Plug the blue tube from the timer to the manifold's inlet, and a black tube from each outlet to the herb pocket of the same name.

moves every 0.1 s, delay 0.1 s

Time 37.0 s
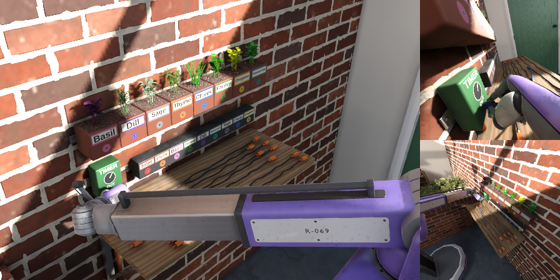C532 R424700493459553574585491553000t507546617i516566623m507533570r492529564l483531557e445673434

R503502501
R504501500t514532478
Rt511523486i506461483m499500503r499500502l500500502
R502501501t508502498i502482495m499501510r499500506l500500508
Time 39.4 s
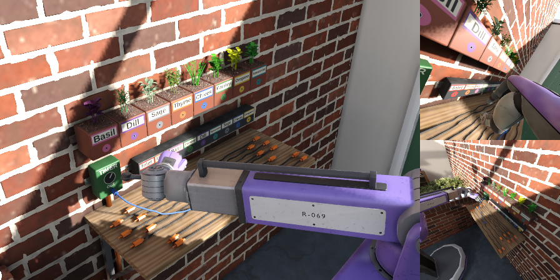C532 R467682492493586551527452583007t515529622i515565623m506537587r491532579l482532570e491649434

R536504519496487473500
R536504519496487473500
R536506519496486472500
R536507519495486473500
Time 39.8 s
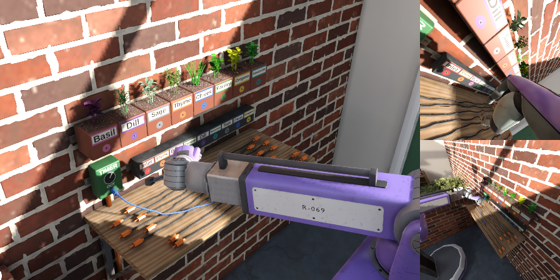C532 R484683500519586547489455588007t515529622i515565623m506537587r491532579l482532570e503648441

R535509519495486473500
R535510519495486473500
R535513519496486473500
R536517519496487473500
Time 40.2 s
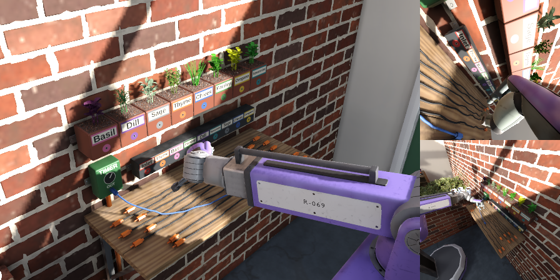C532 R496686506538580546462468587007t515529622i515565623m506537587r491532579l482532570e513649447

R535523518496487473500
R532527517496488475500
R525531513497490481500
R517530508498494488500
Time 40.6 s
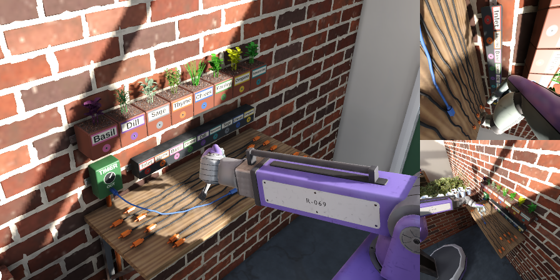C532 R511695514558563551437494578007t515529622i515565623m506537587r491532579l482532570e521655453

R509525504499497494500
R504519502
R502511500
R501505500499500500500
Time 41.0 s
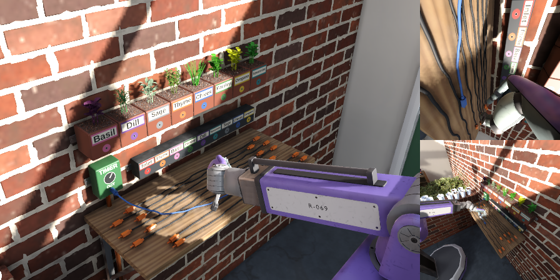C532 R516705517562557554433503574007t515529622i515565623m506537587r491532579l482532570e524664455

hold
hold
hold
hold
hold
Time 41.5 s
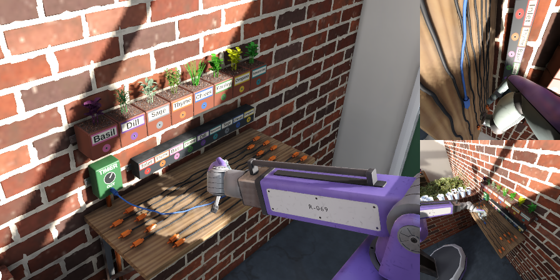C532 R516706517562558554433504574007t515529622i515565623m506537587r491532579l482532570e524665456

R501515503501505500500
R500529506501509500500
R500532505500508500500
R500523502
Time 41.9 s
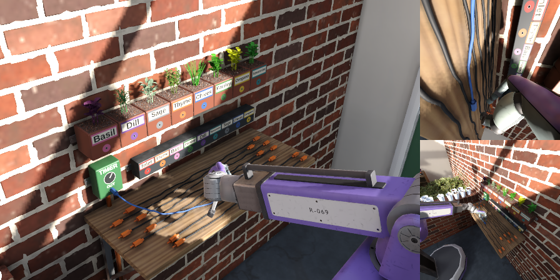C532 R516713518566557549438503578007t515529622i515565623m506537587r491532579l482532570e521670457

R501515500
R501510500
R501507500500500500500
hold
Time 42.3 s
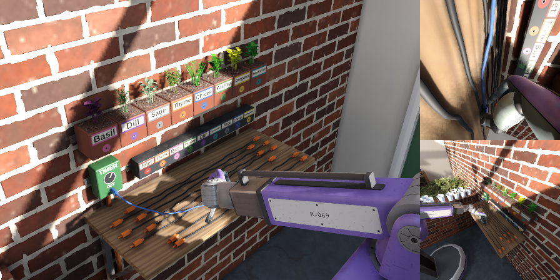C532 R516719518566557548439503579007t515529622i515565623m506537587r491532579l482532570e519676458

hold
hold
Rt501504500i501496500
Rt501506499i501495499
hold
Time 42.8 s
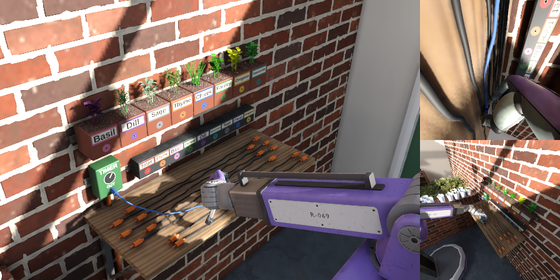C532 R516720518566557548439503580005t514530622i516564622m506537587r491532579l482532570e519677458

Rt500506499i500496499
Rt501502499i499504500r500500499
Rt501506498i500499500m500499498r500499497l500500499
Rt502508497i501496499m500498496r500499496l501499496
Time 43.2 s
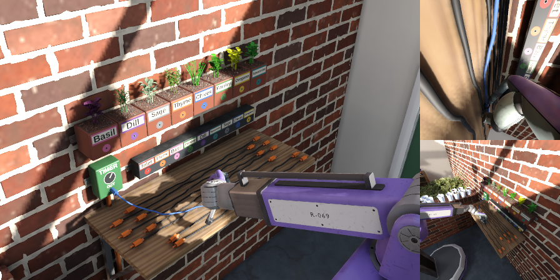C532 R516720518566557548439503580001t514534622i516563622m506537587r491532579l482532570e519677458

Rr500499496
R500498500m501498496r500499496l502499496
R500496500m501498496r500499496l501499496
R501492500i500495499m500498496r500499496
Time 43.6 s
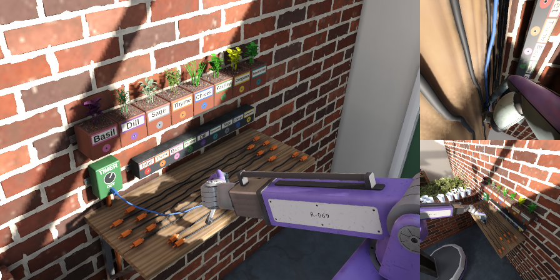C532 R516719518566557548439503579000t515536621i516562622m506534582r492530575l483531565e519677458

R501490500m500499496r500499496l501499496
R501491500t501506498i501494499m500499496r500499496l501500496
R501494500i501494499m500499496r500499496l501500496
Rt501507498m500499496r500499496
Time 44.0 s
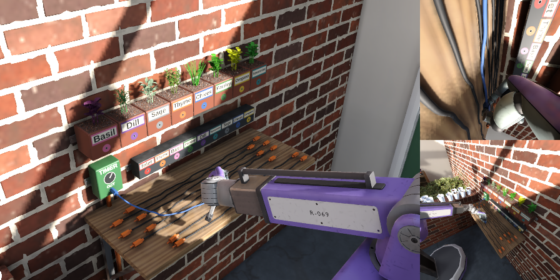C532 R516716518566557548439503579000t516536621i516562622m507533577r492529570l484530560e519674458

R501499500m500499496r500499496l500500498
Rt501508497i501493498m500499496r500500496l500500498
Rt500508497i501492498m500500497r500500496
Rm500500497
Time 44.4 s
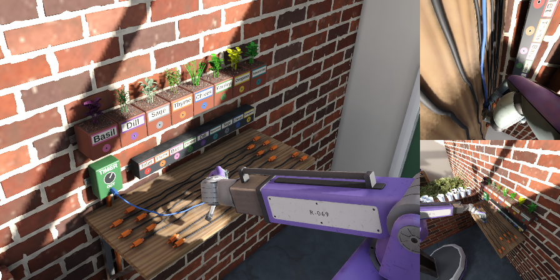C532 R516716518566557548439503579000t516537621i516562622m507532573r492528566l484531557e519674458

Rm500501498r500500497
Rt501508497i501491498
R500498500t501511496i502489497r500501498
R497491499t502517493i503482495l500500501
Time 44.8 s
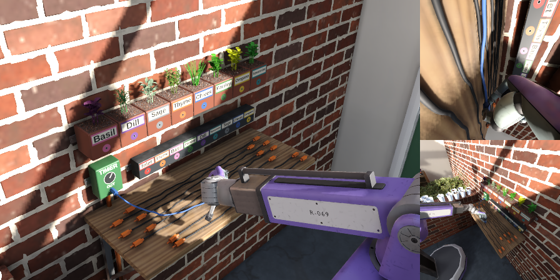C532 R516716518566557548439503579000t516537621i516562622m507532570r492528565l484531556e519674458

R492484497500499500500t502518492i503481494
R478477493500497500500
R464474490500495500500t502518492
R449473486500492501500
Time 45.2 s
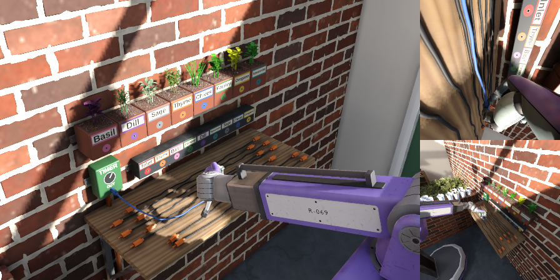C532 R511710516565557550438503578000t516537621i516561622m507533570r492529565l483531556e517670457

R441476483499489501500
R441479480498484501500
R447482480498479501500
R463487482498474501500
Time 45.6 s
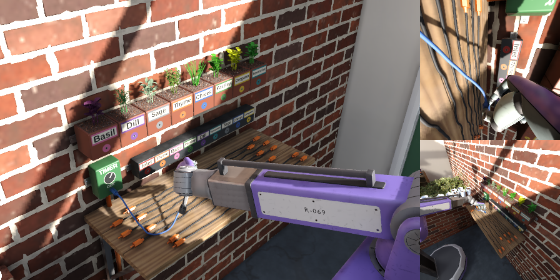C532 R491702511558558557428504569000t516537621i516561622m507533570r492529564l483531556e504662452

R478492485498470501500
R487497488497469501500
R491499489497469502500
R493501492496470502500
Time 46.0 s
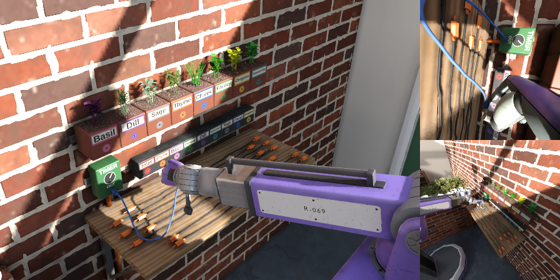C532 R478699505534560572408505539000t516537621i516561622m507533570r492529564l483531556e508658448

R496501493497472502500
R498501496497476502500
R500501498498480501500
R500501499498483501500
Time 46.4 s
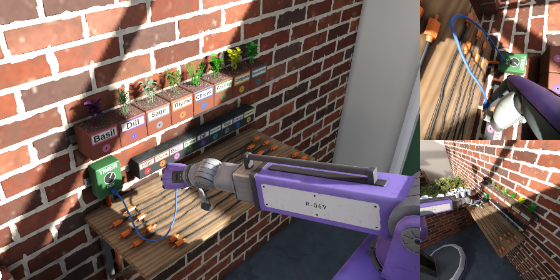C532 R474699502503564577400505500000t516537621i516561622m507533570r492529564l483531556e519657451

R500501500498484501500
R499500500498483501500
R497500501498481501500
R493500503497477501500
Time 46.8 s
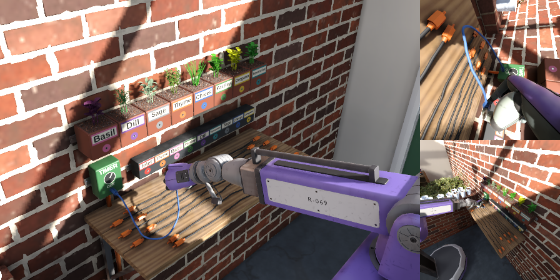C532 R473700502486566574403504478000t516537621i516561622m507533570r492529564l483531556e524657457

R488500506497474501500
R481499513497472501500
R475499520497473501500
R474499524498480501500
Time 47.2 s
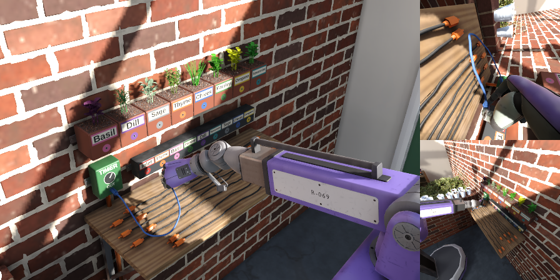C532 R466700505462568563415502447000t516537621i516561622m507533570r492529564l483531556e525657470

R476499524499488501500
R481499519499495500500
R485499515499498500500
R492499508
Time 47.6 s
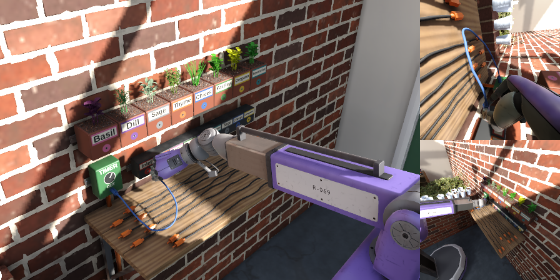C532 R457700513453569555424500435000t516537621i516561622m507533570r492529564l483531556e517657486

hold
R501499500
hold
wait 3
R500498500501499501500
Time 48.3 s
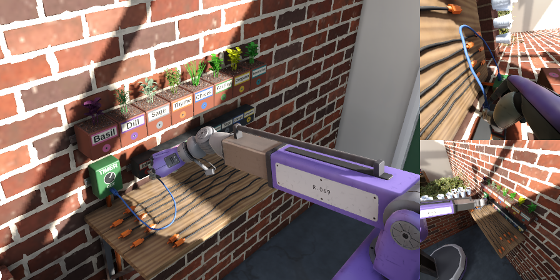C532 R456700514452569555424500434000t516537621i516561622m507533570r492529564l483531556e515658489

R499497501
R498497502
R497498503
R497499504
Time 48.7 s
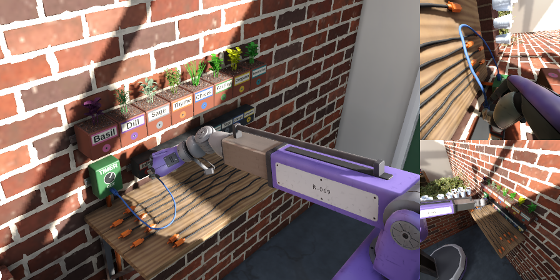C532 R455700515451568555425500434000t516537621i516561622m507533570r492529564l483531556e515657489

R497499504
R498499505
R498500505501500501500
R499500503505500505500i502489496r500500498
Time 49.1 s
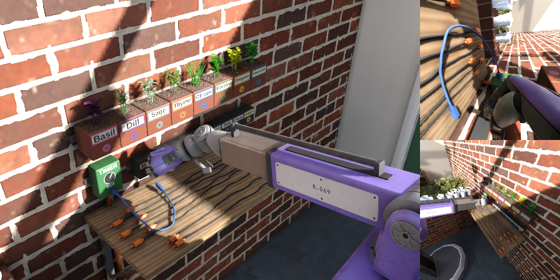C532 R453700517451568555425500434000t516544618i517554620m507533570r492529564l483531556e513658491

R500501500509500508500t499492504i498513503m499504517r499502513l499502514
R502501499508500507500t499496504i499509502
R502500499t499497503i499506501
Rt499503501l500501505
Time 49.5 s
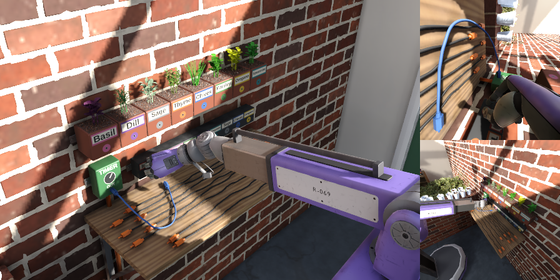C532 R453700517447559561425500434000t515540622i516563622m506535584r491531576l482532568e515661489

R501499500t500505500i500501500
Ri499503501
Ri499504501
Ri499501500
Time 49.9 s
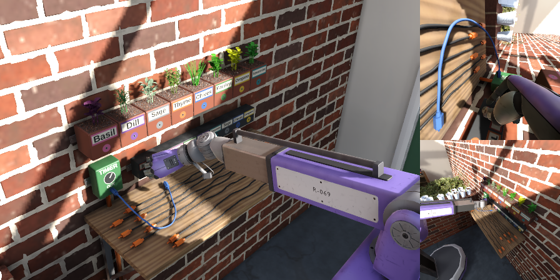C532 R453700517446559561425500434000t516541623i516564622m506537587r491531578l482532570e515661489

Ri500498500
Ri500497499
Ri500499500
hold
Ri500502500
Ri500499500
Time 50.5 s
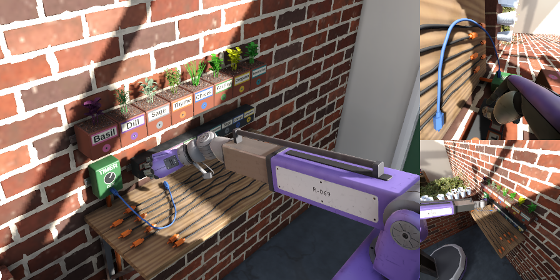C532 R453700517446559561425500434000t516541623i516563622m506537587r491531578l482532570e515661489

Ri500498500
Ri500501500
Ri500499500
Ri500496499
R503499497504500504500i501495499
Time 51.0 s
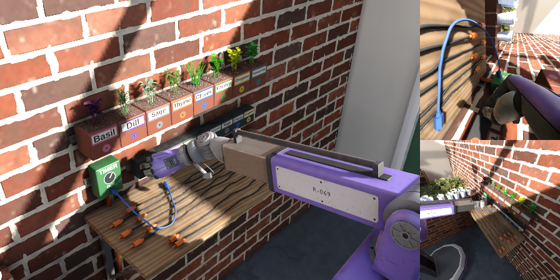C532 R453700517446559561425500434000t516541623i516563622m506537587r491531578l482532570e515661489

R505500494508500507500
R506500492507500507500i499503501
R506499493504500504500
R505499496
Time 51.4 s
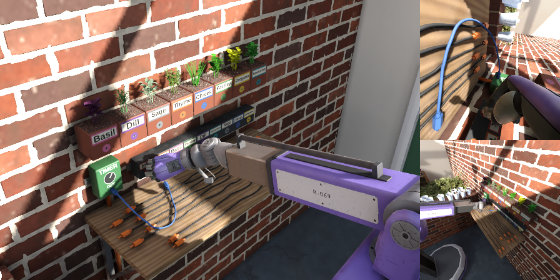C532 R454700516443551564425500434000t516541623i516559622m506537587r491531578l482532570e518665485

R504499498i500498500
Ri501496499
Ri501495499
hold
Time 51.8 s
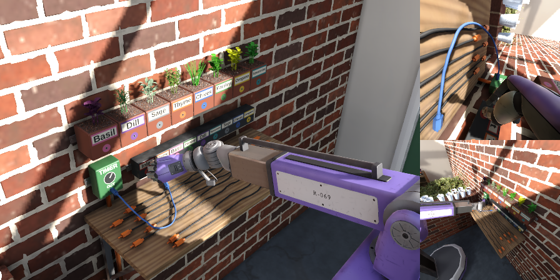C532 R455700515442549565425500434000t516541623i516560622m506537587r491531578l482532570e519665484

Ri499504501
Ri499503501
R502500501500502500500t499494499
R504500503499505499500t499490499i500503500
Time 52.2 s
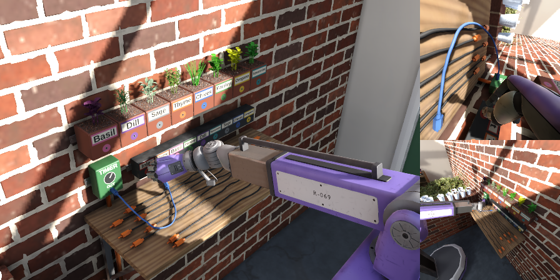C532 R455700515442549565425500434000t516541623i516561622m506537587r491531578l482532570e519665484

R507502507498509498500t499489499i499505500
R510503511497514496500
R513505515497518496500
R513506515497519495500i500501500
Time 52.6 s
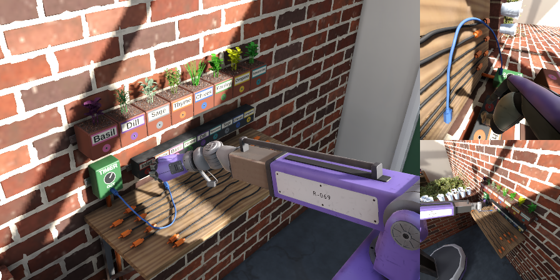C532 R458701518454553571417501445005t515531622i515565623m506537587r491531578l482532570e520664482

R511508514498516496500
R507510511498512497500
R503509507499507499500
R501506503
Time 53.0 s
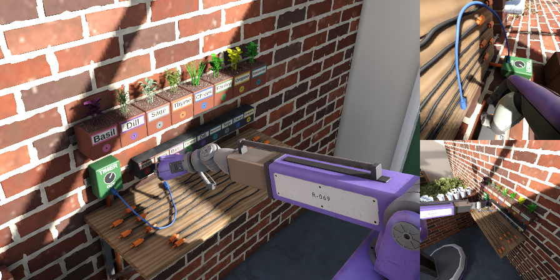C532 R462705523471557576408503462006t515530622i515565623m506537587r491531578l482532570e518665480

R501501501500501500500
hold
hold
hold
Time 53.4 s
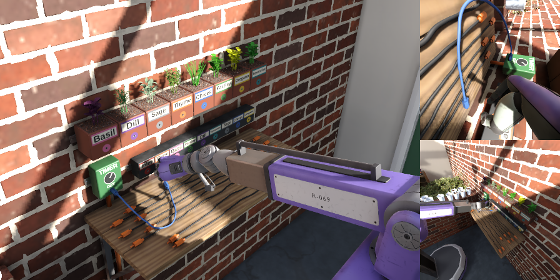C532 R462706524472557577407503464006t515530622i515566623m506537587r491531578l482532570e518666480

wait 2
R500516501
R499530502
R500533503
R501524501
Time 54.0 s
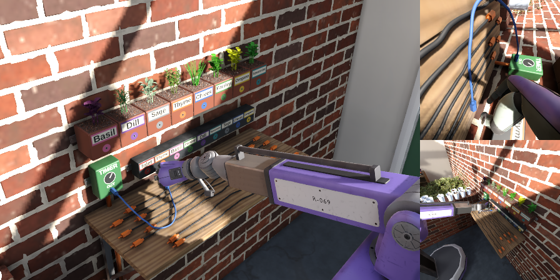C532 R462713525472557577407503464006t515530622i515566623m506537587r491531578l482532570e517671481

R501515500
R501511499
R501506500
hold
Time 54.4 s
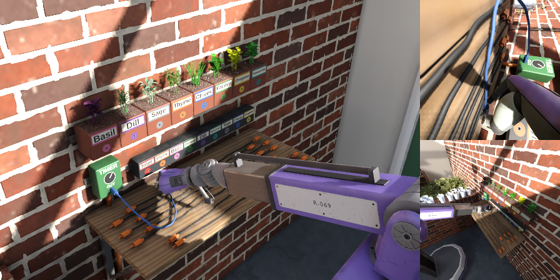C532 R462720525472557577407503464006t515530622i515566623m506537587r491531578l482532570e517677481

R501500500
Rt501501500i500502500
Rt500504500i500498500
Ri500499500
Rt500504500
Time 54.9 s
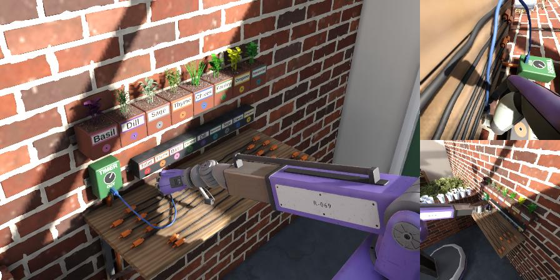C532 R462720525472557577407503464006t514530622i515566623m506537587r491531578l482532570e517678481

Rt501504500i501497499
Rt501504500i501495499
Ri500497499
Rt500504500i500501500
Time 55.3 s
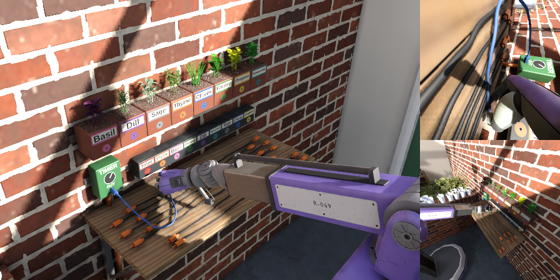C532 R462720525472557577407503464002t515534622i515565622m506537587r491531578l482532570e517678481

hold
Rt500499500i499504501
Rt501503498i500502500m500499499
Rt502508497i501497500m501498496r500499496l501500497
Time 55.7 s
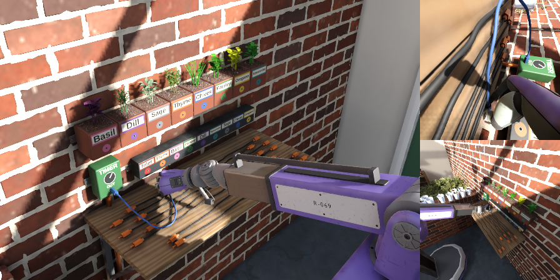C532 R462720525472557577407503464000t514537622i515565622m506537587r491531578l482532570e517678481

Rt502513495i502491498l502499496
R501497500m500498496r500499496
R501494500t501509497m500498496r500499496l502499496
R501491500t501507498i501493499m500498496r500499496l501499496
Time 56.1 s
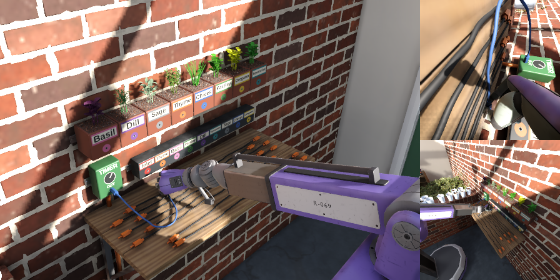C532 R462720525472557577407503464000t515540620i516565622m507535585r491530575l483531567e517678481

R500489500t500503499i499497500m500498496r500499496
R500491500t500502500i499498500m500498496r500499496l501500497
Rm500499496r500499496l500501498
Rt500505499i501496499m500499496r500500497l500501499
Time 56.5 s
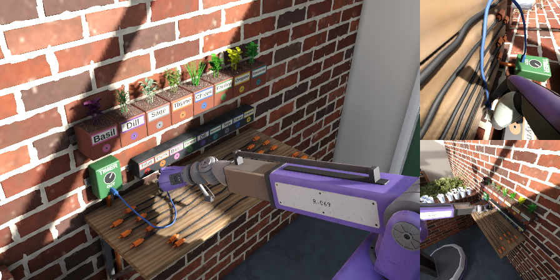C532 R462717525472558577407503464000t515540621i515566623m506534581r492529572l483530562e517675481

Rt500506498l500501501
Rm500500497r500501498
Ri500496499
hold
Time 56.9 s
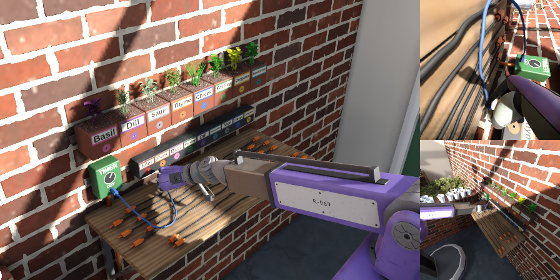C532 R462716525472557577407503464000t515540621i516566622m506533578r492529569l483531561e517675481

hold
R501491500t501508497i501491499m500499498r500500497l501500500
R501483499499500499500t501509497i501490499m501499496r500500496l501500498
R499480497493499497500m501499496
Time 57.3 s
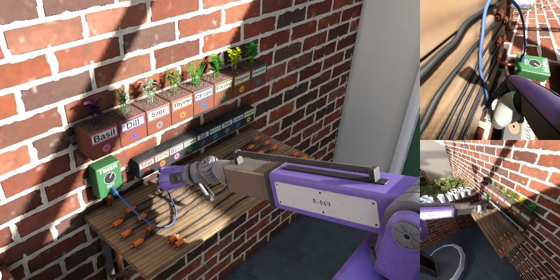C532 R462716525472558577407503464000t515540621i515566622m506534576r492530569l483531561e517674481

R498481494487497494500t501509497m500499496r500500496l500500498
R500483486482494492500t501511496m500500497r500500496l500500498
R505482476482490492500m500500497
R513481464490485497500t502513495i502490498
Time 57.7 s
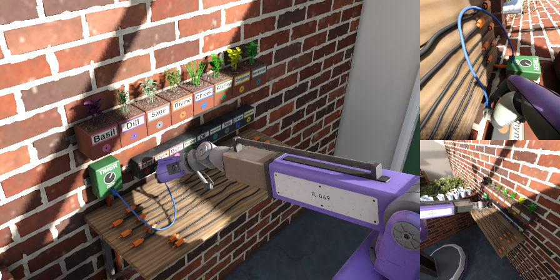C532 R461709522473570567409504459000t515540622i515564622m507533572r492529566l483531558e515664484

R518480458499482503500t502515494i502487497
R510482468505483507500t502517492i502485496
R497486487506486507500t502518492i502481495
R485492506504491505500t502520490i503479494
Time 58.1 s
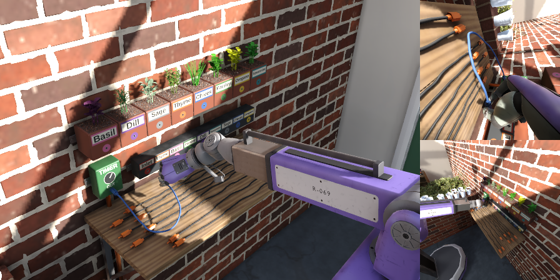C532 R465702508461573556419502441000t515541621i516565623m507533570r492529564l483531557e522657480

R481496515502495503500t502517492i503481495
R483498516t502515493i502483496
R487499514t502508497i502491498r500500498l501500500
R493499508
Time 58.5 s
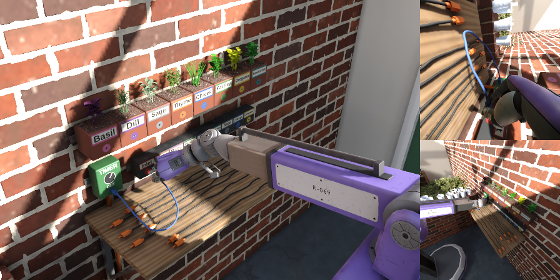C532 R459700511453569555424500435000t514542621i515565623m507533570r492529564l483531557e517657486

hold
Ri501490498
hold
hold
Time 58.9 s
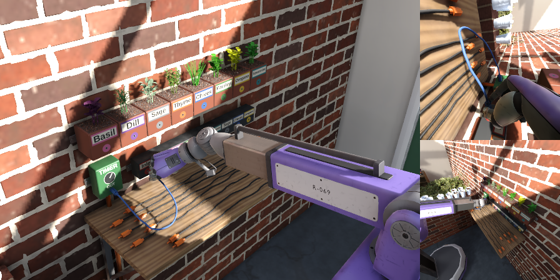C532 R456700514453569555424500435000t515541621i516565623m507533570r493529564l483531556e515658488

hold
hold
hold
R501499502500497500500
R500499504500495500500
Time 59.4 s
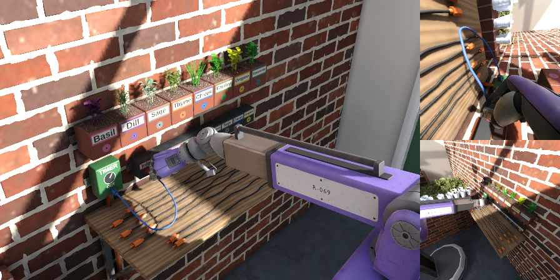C532 R456700514453569555424500435000t515541621i516565623m507533570r493529564l483531556e516658488

R498499506
R497499505
R497499504
R498499504
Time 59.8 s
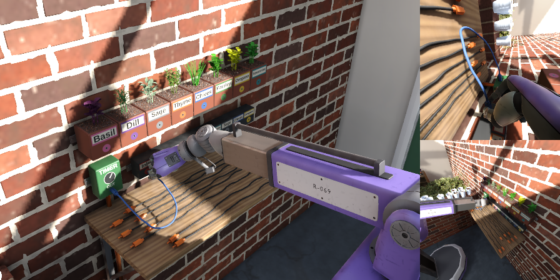C532 R455700515450569553427500431000t515541621i516565623m507533570r493529564l483531556e515658491

R498499504
R498499504501500501500
R498500503506500506500
R500501501511500511500t499510496i501489498
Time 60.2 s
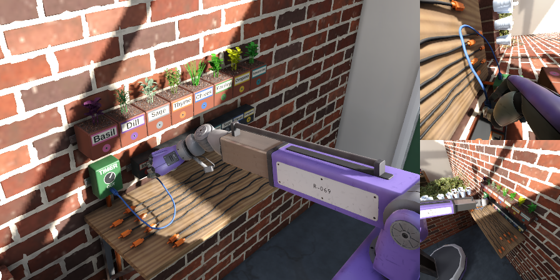C532 R454700517450568553427500431000t517541621i516565623m507533570r493529564l483531556e514658492

R501502500514500514500t499512495i502487497
R502502500514500513500t499514493i502484496
R501502501510500509500t499516492i502482495
Rt500518491i503480494
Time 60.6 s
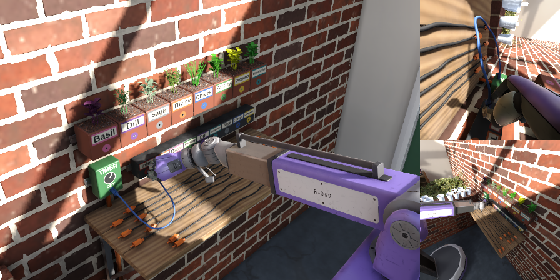C532 R454701517440549563428500431000t517542621i516565623m507533570r493529564l483531556e518665488

Rt500520490i504478493
R501499501
hold
hold
